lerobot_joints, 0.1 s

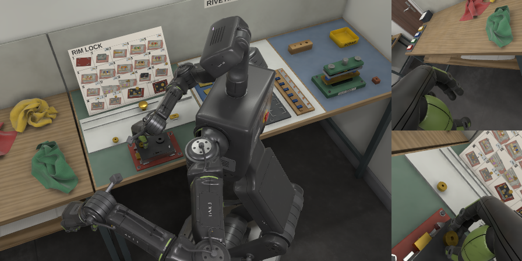R joints 57 10 -88 106 23 -112 113, 402 7 875, 0 0 -100, 89 -46 0, 16, tips 13 26 125, 24 58 126, 6 55 125, -10 43 55, -22 42 51. L joints 87 118 -74 123 95 -63 6, 300 484 1101, 0 -1 -100, -100 0 0, 36, tips 15 -21 125, 24 -72 126, 6 -72 126, -10 -40 66, -22 -39 60. Torso joints 470. Base. Camera -233 861 2169, 27 -59 -76, -92 -39 -2
{"right_j1.pos": 56.8, "right_j2.pos": 9.8, "right_j3.pos": -87.9, "right_j4.pos": 106.0, "right_j5.pos": 23.3, "right_j6.pos": -112.4, "right_j7.pos": 112.9, "right_grip.pos": 16, "right_thumb_x.pos": 13.0, "right_thumb_y.pos": 25.8, "right_thumb_z.pos": 124.7, "right_index_x.pos": 23.6, "right_index_y.pos": 57.7, "right_index_z.pos": 125.7, "right_middle_x.pos": 6.2, "right_middle_y.pos": 55.2, "right_middle_z.pos": 125.1, "right_ring_x.pos": -9.7, "right_ring_y.pos": 43.2, "right_ring_z.pos": 55.5, "right_little_x.pos": -21.9, "right_little_y.pos": 41.8, "right_little_z.pos": 50.7, "left_j1.pos": 86.8, "left_j2.pos": 118.5, "left_j3.pos": -73.7, "left_j4.pos": 123.2, "left_j5.pos": 95.2, "left_j6.pos": -63.3, "left_j7.pos": 6.2, "left_grip.pos": 38, "left_thumb_x.pos": 15.5, "left_thumb_y.pos": -20.7, "left_thumb_z.pos": 124.8, "left_index_x.pos": 24.2, "left_index_y.pos": -72.0, "left_index_z.pos": 125.5, "left_middle_x.pos": 6.1, "left_middle_y.pos": -72.3, "left_middle_z.pos": 125.5, "left_ring_x.pos": -9.8, "left_ring_y.pos": -40.2, "left_ring_z.pos": 65.9, "left_little_x.pos": -21.5, "left_little_y.pos": -39.3, "left_little_z.pos": 59.6, "t1.pos": 469.5, "forward.pos": 0.0, "left.pos": 0.0, "turn_left.pos": 0.0}

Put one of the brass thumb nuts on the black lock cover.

{"right_j1.pos": 56.6, "right_j2.pos": 9.5, "right_j3.pos": -87.9, "right_j4.pos": 105.7, "right_j5.pos": 23.2, "right_j6.pos": -112.7, "right_j7.pos": 113.2, "right_grip.pos": 18, "right_thumb_x.pos": 13.0, "right_thumb_y.pos": 23.8, "right_thumb_z.pos": 124.7, "right_index_x.pos": 23.6, "right_index_y.pos": 59.7, "right_index_z.pos": 125.7, "right_middle_x.pos": 6.2, "right_middle_y.pos": 57.2, "right_middle_z.pos": 125.1, "right_ring_x.pos": -9.9, "right_ring_y.pos": 42.6, "right_ring_z.pos": 55.6, "right_little_x.pos": -21.4, "right_little_y.pos": 41.3, "right_little_z.pos": 51.6, "left_j1.pos": 86.8, "left_j2.pos": 118.5, "left_j3.pos": -73.7, "left_j4.pos": 123.1, "left_j5.pos": 95.3, "left_j6.pos": -63.3, "left_j7.pos": 6.2, "left_grip.pos": 38, "left_thumb_x.pos": 15.5, "left_thumb_y.pos": -20.7, "left_thumb_z.pos": 124.8, "left_index_x.pos": 24.2, "left_index_y.pos": -72.1, "left_index_z.pos": 125.6, "left_middle_x.pos": 6.1, "left_middle_y.pos": -72.1, "left_middle_z.pos": 125.5, "left_ring_x.pos": -9.8, "left_ring_y.pos": -40.3, "left_ring_z.pos": 65.4, "left_little_x.pos": -21.4, "left_little_y.pos": -39.3, "left_little_z.pos": 59.3, "t1.pos": 469.5, "forward.pos": 0.0, "left.pos": 0.0, "turn_left.pos": 0.0}
